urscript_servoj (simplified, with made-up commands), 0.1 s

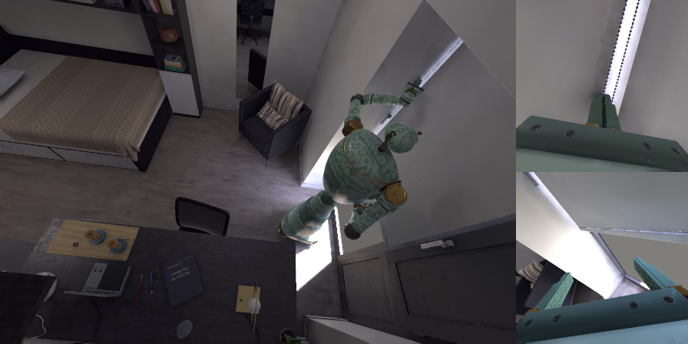R joints -43 20 -21 109 -70 14 -103, 197 -92 1082, 70 61 -37, 52 -79 -31, 110. L joints 85 59 -58 110 29 -99 -85, 547 431 1730, 80 57 21, 58 -81 1, 3. Torso joints 670. Base. Camera -903 -447 2445, 22 47 -85, 96 -25 11
right: servoj([-0.7442, 0.3453, -0.3736, 1.9081, -1.2183, 0.2363, -1.8021])
right: rq_move(0)
left: servoj([1.4914, 1.0310, -1.0142, 1.9192, 0.5000, -1.7322, -1.4855])
left: rq_move(247)
set_torso([0.670])
set_base([0.000, 0.000, 0.0000])

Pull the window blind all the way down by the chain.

right: servoj([-0.7416, 0.3492, -0.3781, 1.9105, -1.2192, 0.2292, -1.7941])
left: servoj([1.3978, 1.0632, -1.0375, 1.9670, 0.4657, -1.7420, -1.3997])
left: rq_move(254)
